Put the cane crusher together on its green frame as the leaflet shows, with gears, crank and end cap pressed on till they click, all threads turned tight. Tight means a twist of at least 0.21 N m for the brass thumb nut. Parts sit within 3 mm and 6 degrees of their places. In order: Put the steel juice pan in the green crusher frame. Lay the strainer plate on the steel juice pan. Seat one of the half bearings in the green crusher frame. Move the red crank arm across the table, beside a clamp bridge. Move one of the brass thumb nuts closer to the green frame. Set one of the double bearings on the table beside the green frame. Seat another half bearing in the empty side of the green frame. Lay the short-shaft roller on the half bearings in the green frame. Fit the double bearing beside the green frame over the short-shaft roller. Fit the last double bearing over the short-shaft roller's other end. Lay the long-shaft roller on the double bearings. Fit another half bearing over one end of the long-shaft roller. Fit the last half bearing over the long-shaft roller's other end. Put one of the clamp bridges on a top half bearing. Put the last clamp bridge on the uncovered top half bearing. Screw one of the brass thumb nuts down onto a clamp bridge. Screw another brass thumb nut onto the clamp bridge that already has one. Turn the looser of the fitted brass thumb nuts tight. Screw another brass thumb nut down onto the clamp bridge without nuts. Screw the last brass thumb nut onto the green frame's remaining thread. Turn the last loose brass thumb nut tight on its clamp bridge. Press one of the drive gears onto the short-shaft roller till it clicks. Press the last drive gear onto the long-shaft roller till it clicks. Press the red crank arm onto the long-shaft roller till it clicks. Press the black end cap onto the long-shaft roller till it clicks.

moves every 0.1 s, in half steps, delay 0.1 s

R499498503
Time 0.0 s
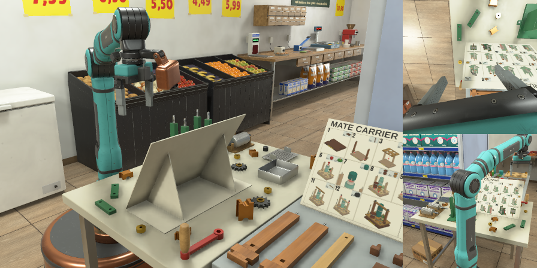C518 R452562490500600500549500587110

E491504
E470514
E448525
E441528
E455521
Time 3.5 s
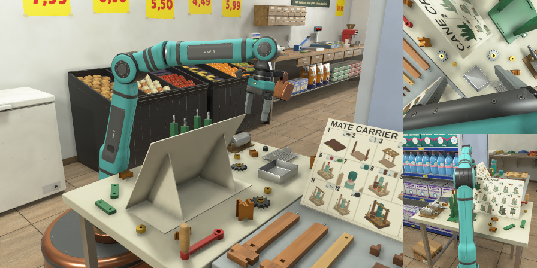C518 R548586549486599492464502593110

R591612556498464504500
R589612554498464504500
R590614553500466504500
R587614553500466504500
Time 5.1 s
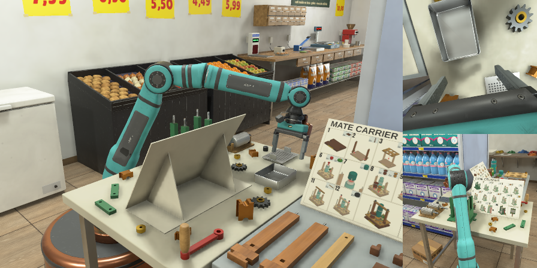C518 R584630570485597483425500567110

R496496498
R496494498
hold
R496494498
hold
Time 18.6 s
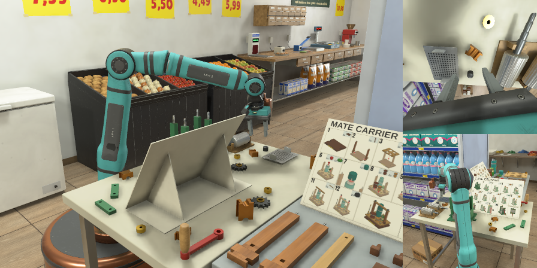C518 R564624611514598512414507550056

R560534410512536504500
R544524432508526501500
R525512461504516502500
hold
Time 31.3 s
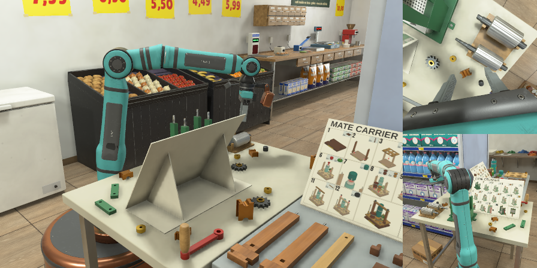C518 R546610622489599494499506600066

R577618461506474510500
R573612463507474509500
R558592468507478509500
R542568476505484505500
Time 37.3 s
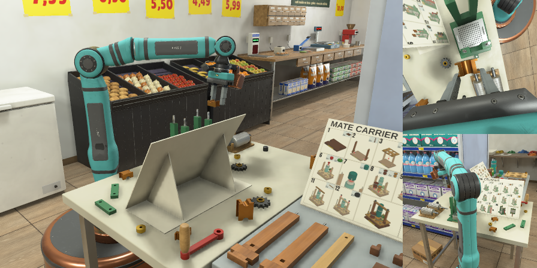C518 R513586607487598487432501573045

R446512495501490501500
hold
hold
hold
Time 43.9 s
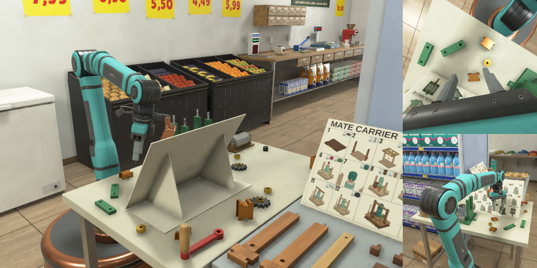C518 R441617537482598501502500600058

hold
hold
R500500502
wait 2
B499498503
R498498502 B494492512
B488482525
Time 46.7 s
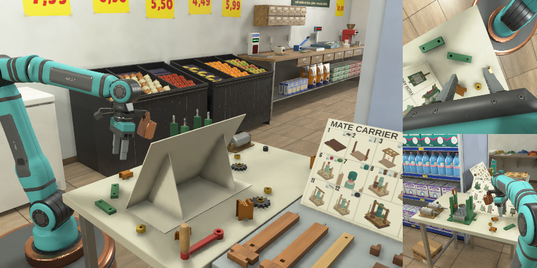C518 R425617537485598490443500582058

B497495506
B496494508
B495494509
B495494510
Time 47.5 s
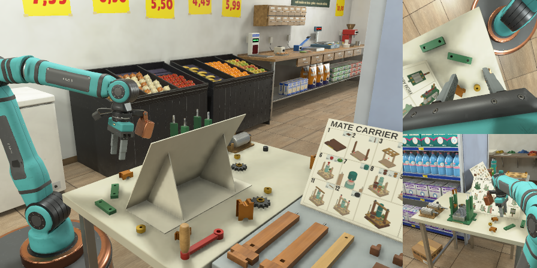C518 R424617537486598489439500580058

B494491513
B494491513
B493491514
B493491513
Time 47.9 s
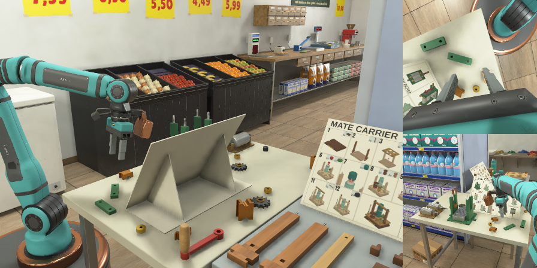C518 R423617536486598489437500577058

B493490514
B494490514
B494490514
B494491513
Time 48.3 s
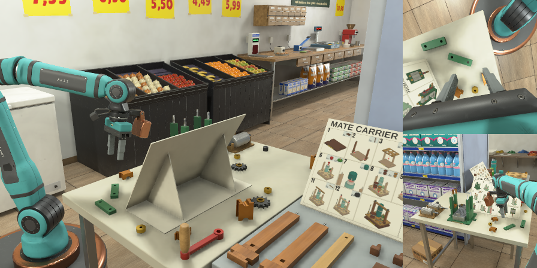C518 R422617536487598488434500575058

B493492512
B494492512
B494492512
B495492511
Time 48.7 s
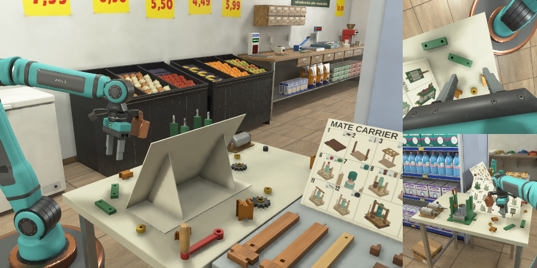C518 R421617536487598487431500572058

B495493510
B495493509
B495494509
B496495508
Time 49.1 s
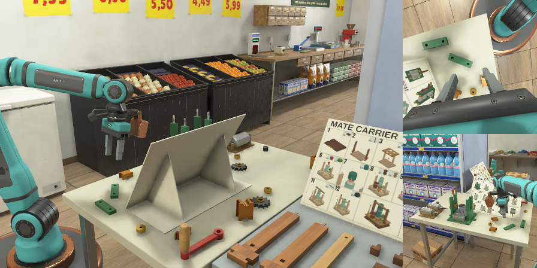C518 R420617535487598487429500570058

B497496507
B498496506
B498496504
B498497503
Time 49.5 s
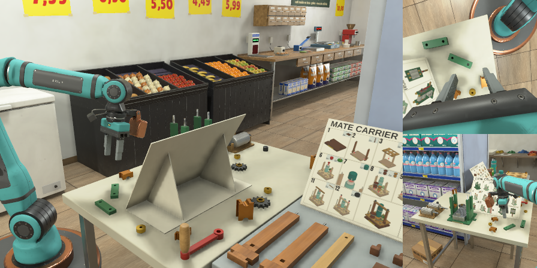C518 R420617535488598487427500569058

hold
hold
hold
hold
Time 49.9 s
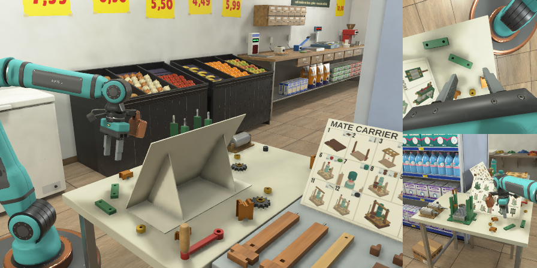C518 R420617535488598487427500568058

hold
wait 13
B497499502
B488495507
B474490516
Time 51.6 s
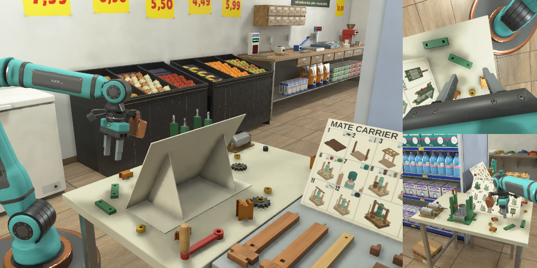C518 R419617535488598487427500568058

B460485525
B450481531
B445478535
B444477535
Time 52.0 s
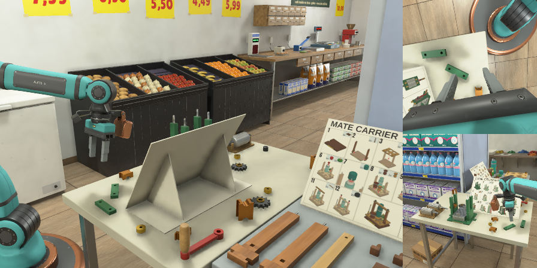C518 R406617530489598486422500563058

B447478533
B455482528
B467487522
B481493513
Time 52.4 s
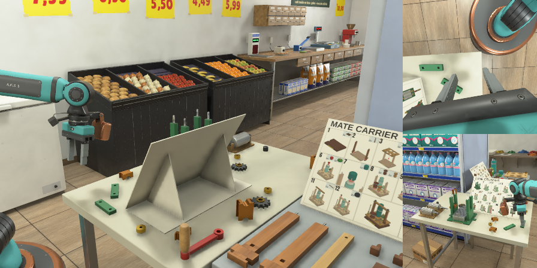C518 R391617523490598485417500555058

B493495507
B497492508
B496484516
B493474526
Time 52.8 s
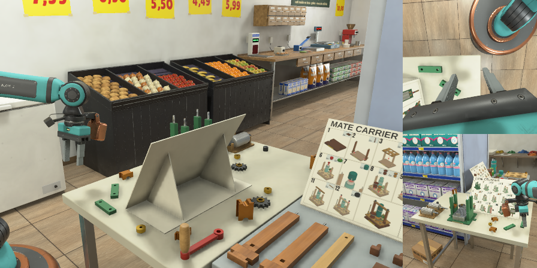C518 R389617522490598485415500553058

B490465535
B488457543
B487450551
B486443558
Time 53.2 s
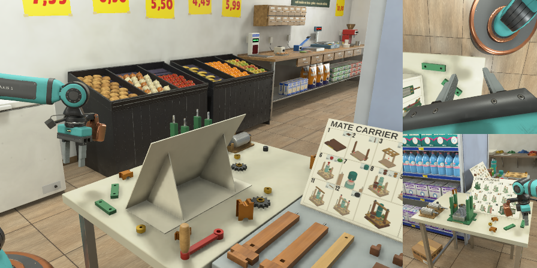C518 R392617518492598484410500544058

B485437563
B484433567
B483430571
B483428573
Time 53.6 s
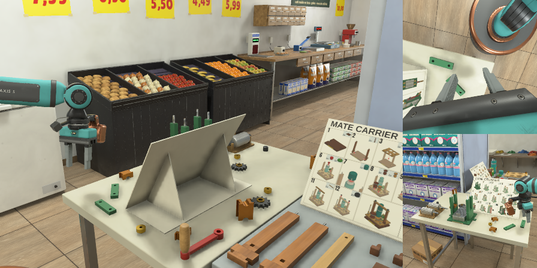C518 R398617512495598482404500527058

B483427573
B483428572
B483431571
B484434568
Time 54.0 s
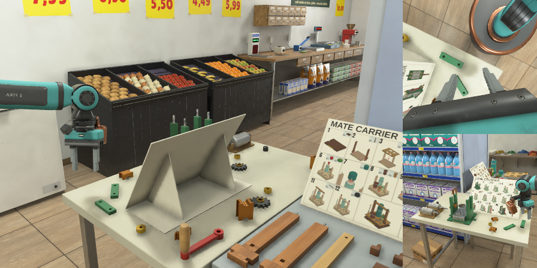C518 R406617506499598482400500506058

B485438563
B486443557
B487449551
B489457544
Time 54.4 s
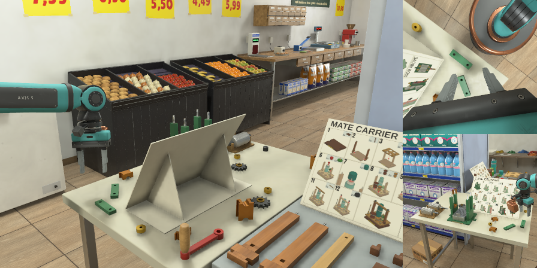C518 R413617503502598482401500489058

B491465536
B493474527
B495483517
B497493508
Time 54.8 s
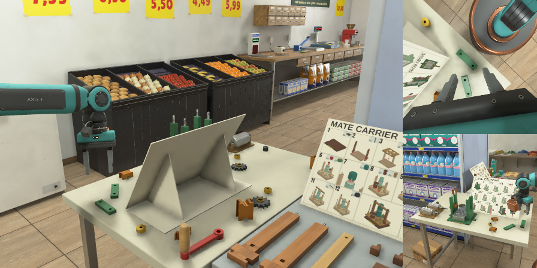C518 R418617502504598482402500479058

hold
hold
hold
hold
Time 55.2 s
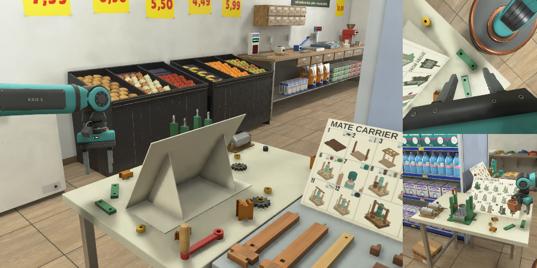C518 R417617502504598482402500479058

R505488487500504500484
R510474473502506500500
R523450450502514500500
R533430427504520499500
R543414410504526499500
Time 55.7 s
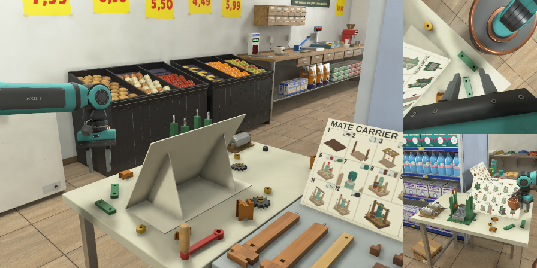C518 R419614499503598483402500482042

R548404400506528499500
R553402396504528500500
R559404394504528500500
R567410393504530498500
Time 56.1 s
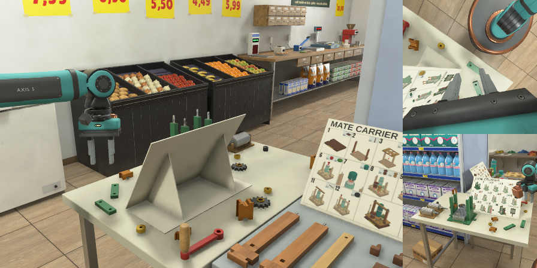C518 R426600485501599486400500496042

R575418393504530498500
R587432393504530498500
R597446397504530498500
R607460399502530498500
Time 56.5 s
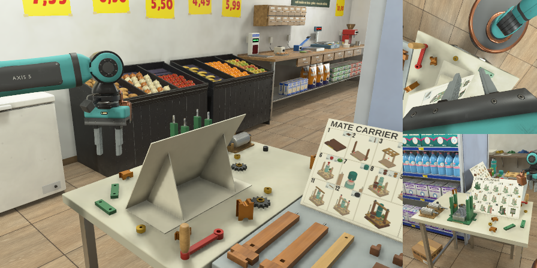C518 R437587469499599489401500511042

R616474403502530500500
R625490408502530500500
R628508416504530499500
R629530426503530497500
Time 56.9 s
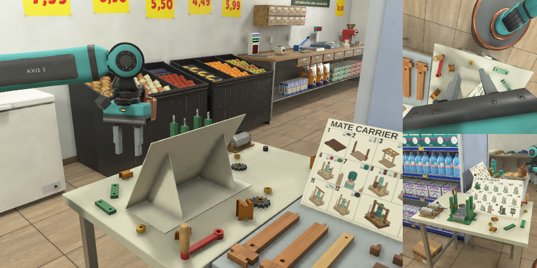C518 R454582454498600492404500527042

R626552440503530497500
R619578458503530497500
R607598475503530497500
R593616492505532496500
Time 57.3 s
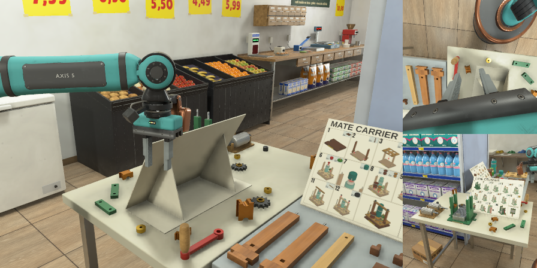C518 R474589444497600495410500543042

R581626505504532495500
R574632513504532495500
R568636518505530497500
R564634521505530497500
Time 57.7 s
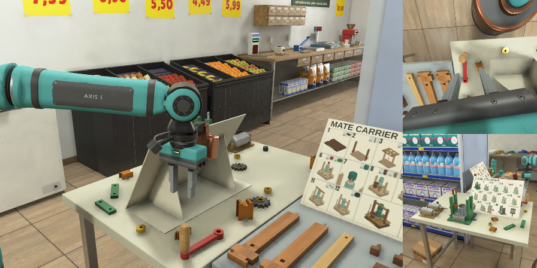C518 R488607444498600497418500557042

R560628522505528496500
R547606519505524496500
R535578515503518497500
R518546507
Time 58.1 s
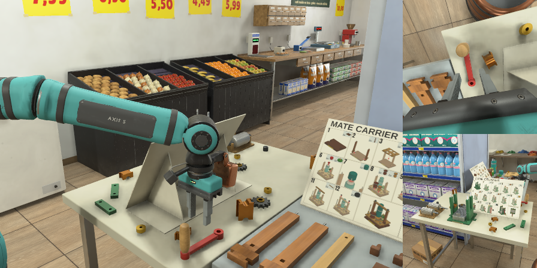C518 R498627447499600500428499569042

hold
R501506501
hold
hold
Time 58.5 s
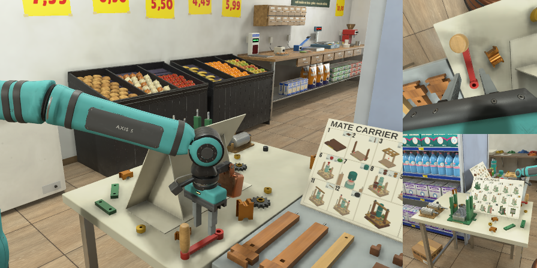C518 R500633448499600500431499572042

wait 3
R497496500
hold
hold
R496512499
R497528497
R497548497
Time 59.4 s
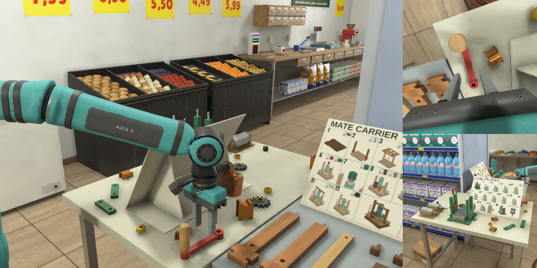C518 R500634449499600500431499572042

R499560499
R499554499
R497542500
hold
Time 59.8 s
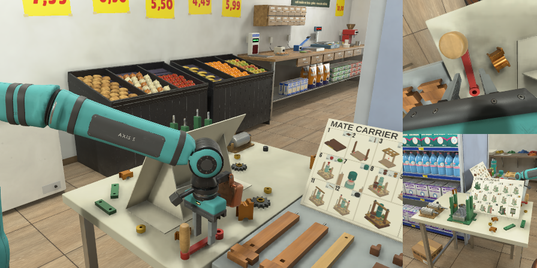C518 R500642448499600500431499572042

hold
R499502499
R499498499500500497460
R499498499499500499460
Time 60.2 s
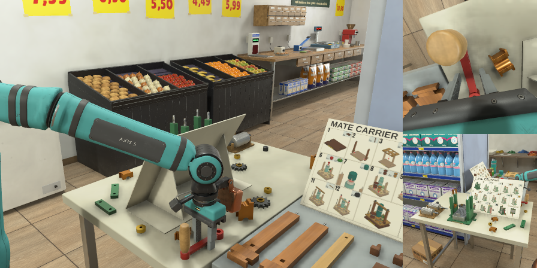C518 R500645449499600500431499572042

R499498499499500499470
R499498499500500500500
R499496499
R499488499
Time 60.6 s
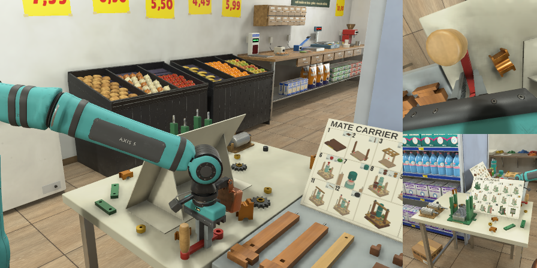C518 R500645448500600500431500572018

R499476499
R497454497
R496438499
R497434497
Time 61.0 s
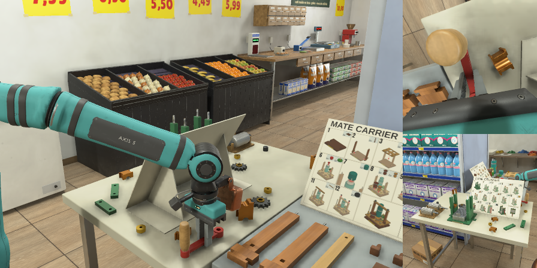C518 R500643448500600500431500572018

R497446500
R499464499
hold
hold
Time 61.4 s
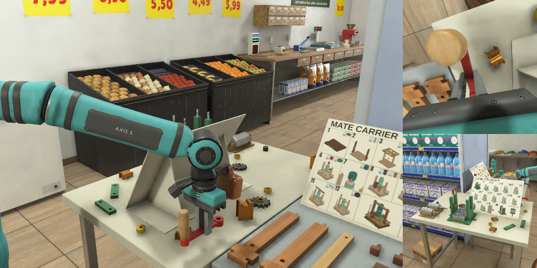C518 R500635448500600500431500572018

hold
hold
R487484493
R474470489
R449442479
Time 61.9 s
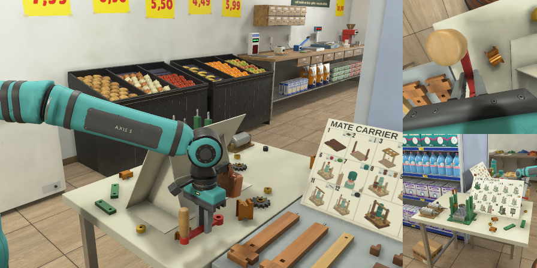C518 R499633448500600500431500572018

R427418469
R411400462
R401392458
R397388460499498501500
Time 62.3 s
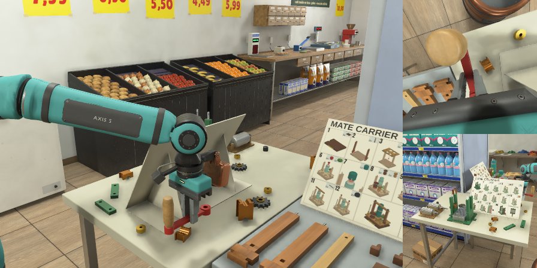C518 R489622444501600501431500572018

R394388460
R390388464
R385392473
R381400488
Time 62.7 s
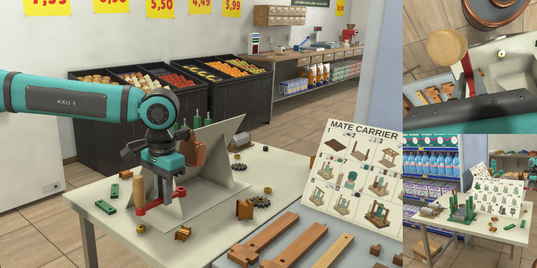C518 R475607439501600500431500572018

R376412505
R370428531500498503500
R368446553
R368464573
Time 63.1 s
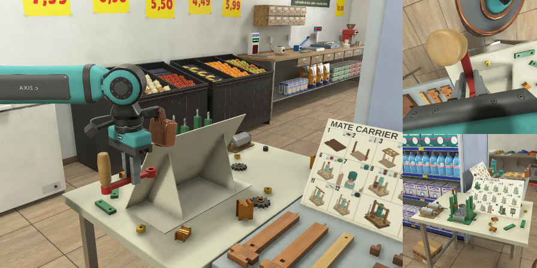C518 R454592439500600500430500572018

R372478585
R377488595500498500500
R381496599
R389504602501498501500
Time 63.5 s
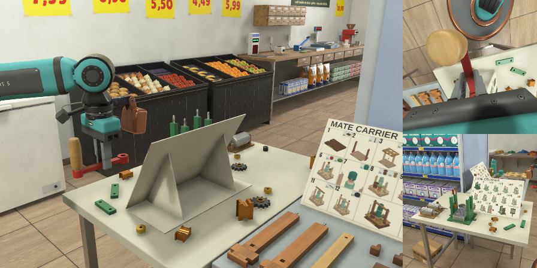C518 R435589453500600499430501571018

R396510603
R407520605
R417530609
R430544613501498501500
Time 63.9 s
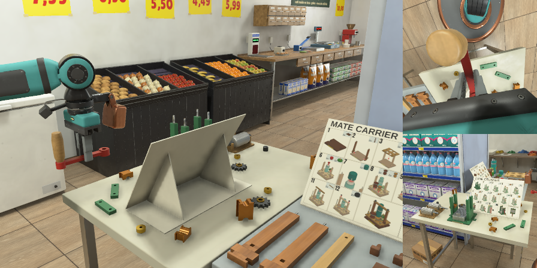C518 R419591469501600499430501571018

R442558620
R455570625
R463580627
R471586627503498503500
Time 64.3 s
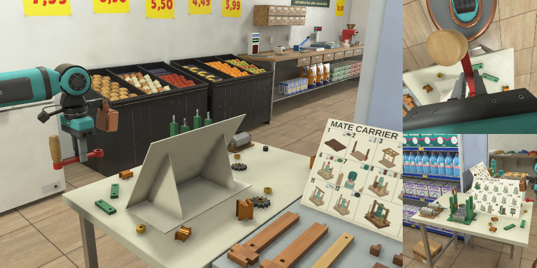C518 R410600487501600499429501571018

R476590626
R481592626
R482592624501498501500
R483594626
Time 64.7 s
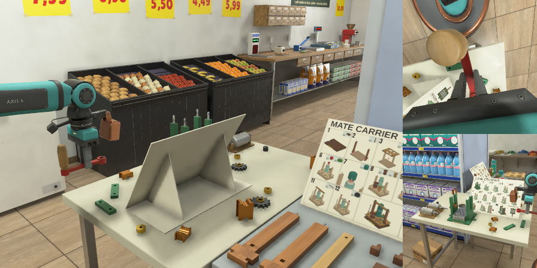C518 R407614506500600500429500570018

R482596624
R483596617
R484596604501498501500
R487592579
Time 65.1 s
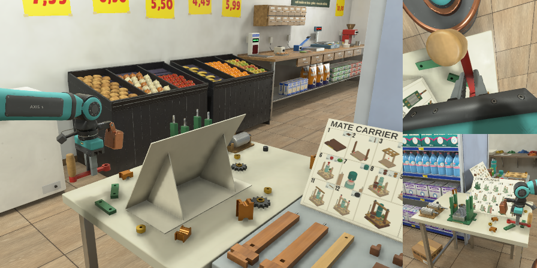C518 R404629525500600500428500570018

R491586551
R495570527
R497552511
R500530503
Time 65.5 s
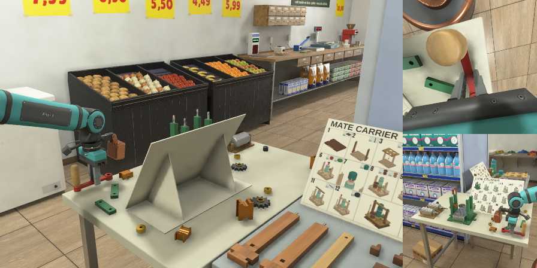C518 R403642533500600500428500569018

hold
hold
hold
R499498499
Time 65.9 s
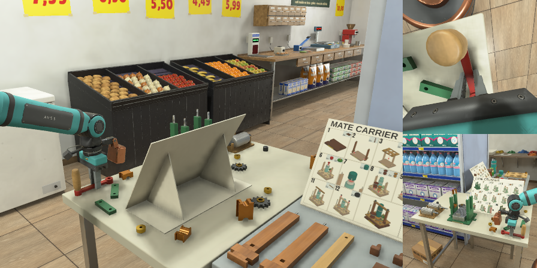C518 R403645533500600500428500569018

hold
hold
R499498499
R499500499
hold
hold
R499502499500500500522
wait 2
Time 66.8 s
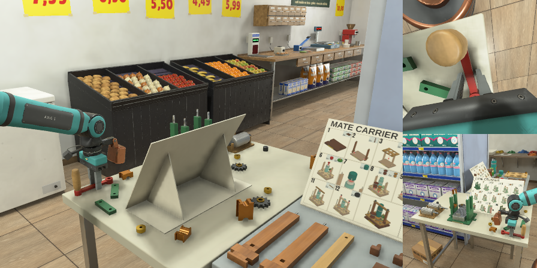C518 R403645533500600500428500569038

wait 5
R501496499
hold
hold
hold
R499494499
R499480499
